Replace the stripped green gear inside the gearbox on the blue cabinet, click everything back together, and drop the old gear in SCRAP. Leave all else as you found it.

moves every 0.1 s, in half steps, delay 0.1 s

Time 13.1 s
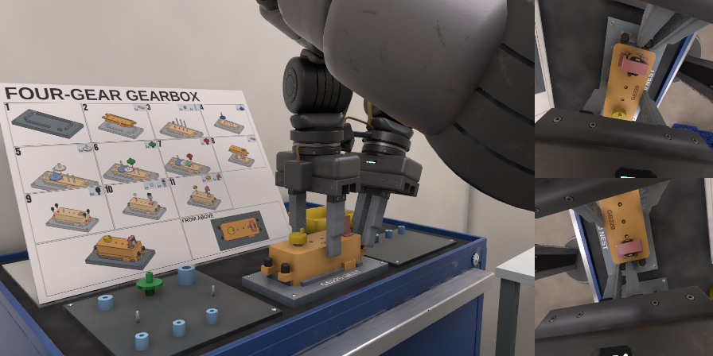C509 R533552411475594478434500575009e612480430 L515551400500600500566500425053e474452363

R499480501
R500486503
hold
hold
hold
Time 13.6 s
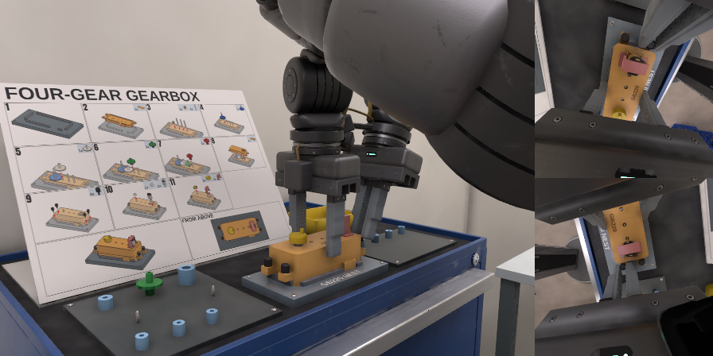C509 R533549411474594478434500575009e612479429 L515551400500600500566500425053e474452363

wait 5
R500508503
R500512503
R500516503
R497512503
R497510503
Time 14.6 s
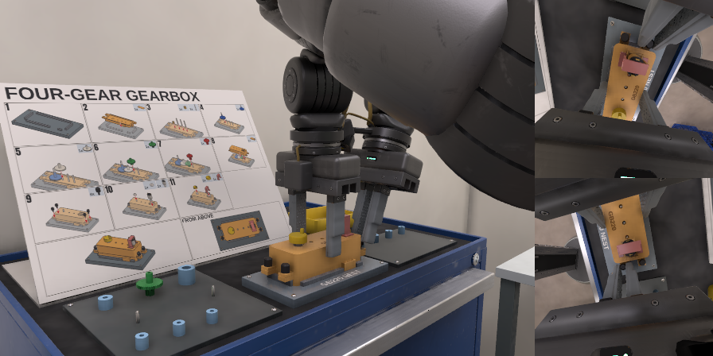C509 R533551411474594478434500575009e612480430 L515551400500600500566500425053e474452363

hold
hold
hold
R500502503500500500510
hold
hold
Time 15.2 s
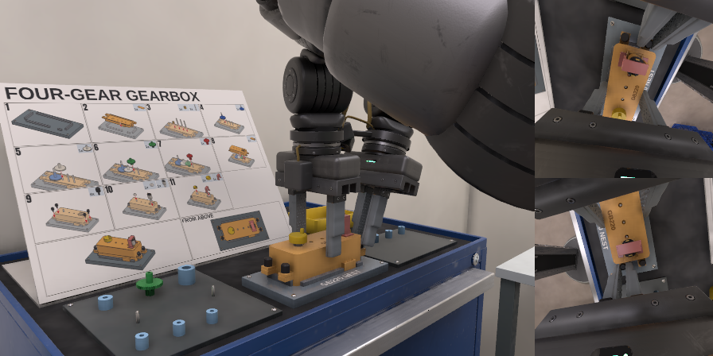C509 R533552411474594478434500575019e612480430 L515551400500600500566500425053e474452363

hold
R498494504
R498480504
R492474512
R479482527
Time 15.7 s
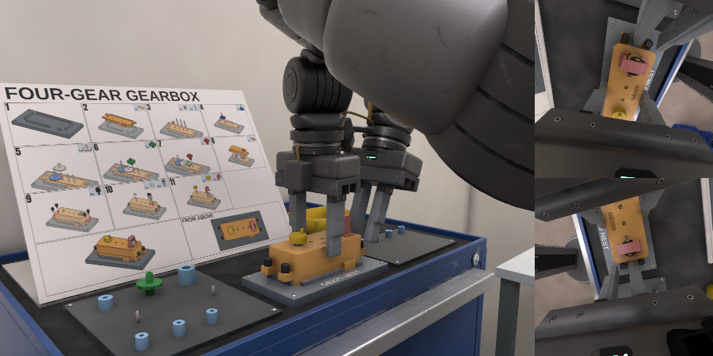C509 R533549411474594478434499575019e612478429 L515551400500600501566500425053e474452363

R471494537
R471502534
R482512522
R491522511
R496526504
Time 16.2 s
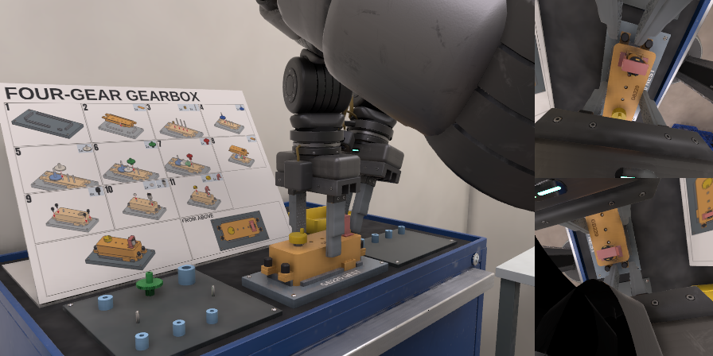C509 R528549417474594478434500575019e607478426 L515551400500600500566500425053e474452363

R497522503
R497514503
hold
hold
R500502503500500500481
hold
